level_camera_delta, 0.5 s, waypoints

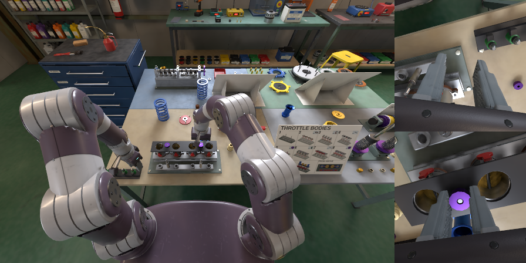R 20 697 452, 0 100 0, -100 0 8, 27. L -291 669 314, 0 100 0, -91 0 42, 38. Base. Head 0 52. Camera 1604, 0 79 61, 100 0 0

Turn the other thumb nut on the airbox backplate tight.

R500501499500620500473 L500500500 B500500500 E501500
